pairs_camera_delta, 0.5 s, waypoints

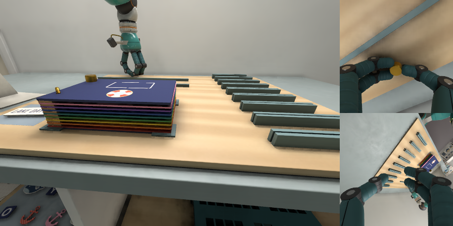R 449 -210 168, -59 70 41, -68 -15 -72, 27, tips 0 -23 145, 12 22 146, -12 21 146. L -143 -145 551, 0 91 42, -76 -28 59, 11, tips 0 16 129, 12 -12 130, -12 -12 130. Base. Head 13 25. Camera 896, 0 -91 -42

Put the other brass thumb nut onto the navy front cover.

R: position x=+0 y=+0 z=+0 grip=-1 thumb thumb_x=+0 thumb_y=+0 thumb_z=+0 index index_x=+0 index_y=+0 index_z=+0 middle middle_x=+0 middle_y=+0 middle_z=+0 | L: position x=+1 y=-67 z=-31 rotation rx=+0.1 ry=+0.0 rz=+0.0 grip=-11 thumb thumb_x=+0 thumb_y=-2 thumb_z=-1 index index_x=+0 index_y=+2 index_z=-1 middle middle_x=+0 middle_y=+3 middle_z=-1 | base forward=+0 left=+0 turn_left=+0.0
